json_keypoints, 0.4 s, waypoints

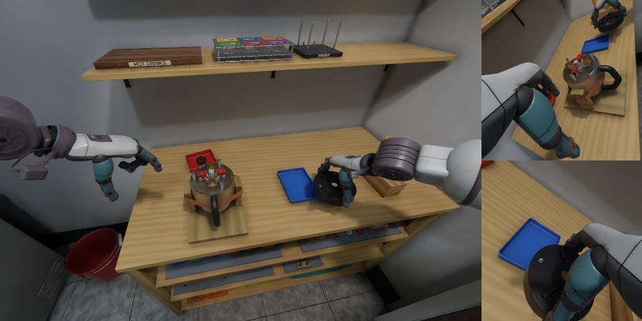R 582 -421 98, -1 0 -100, 100 -1 -1, 119, tips 22 -24 145, 30 134 151, 6 132 152. L 581 203 247, 4 -4 -100, -62 79 -6, 72, tips 22 5 153, 21 -120 154, 8 -54 93. Base. Head -10 42. Camera 203 -14 620, 73 -13 -67, -17 -99 0
{"right": {"points": [583.3, -421.3, 217.7, 512.8, -420.8, 98.3, 651.8, -422.1, 97.2], "thumb": [21.8, -24.4, 145.2], "index": [30.2, 134.4, 151.4], "middle": [5.7, 131.6, 152.3]}, "left": {"points": [576.0, 207.7, 367.0, 552.5, 238.9, 244.6, 609.0, 167.0, 249.7], "thumb": [21.7, 4.6, 153.2], "index": [21.2, -120.5, 154.1], "middle": [8.4, -54.4, 92.8]}, "base": [0.0, 0.0, 0.000], "head": [-0.173, 0.734]}

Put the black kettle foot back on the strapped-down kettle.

{"right": {"points": [595.0, -317.3, 269.8, 524.3, -316.7, 150.5, 663.3, -317.8, 149.1], "thumb": [20.8, -14.3, 148.4], "index": [29.2, 114.7, 156.4], "middle": [5.7, 126.7, 153.5]}, "left": {"points": [575.9, 207.7, 367.0, 552.5, 238.8, 244.6, 608.8, 167.0, 249.8], "thumb": [21.7, 4.5, 153.2], "middle": [8.4, -54.0, 92.5]}, "head": [-0.176, 0.734]}
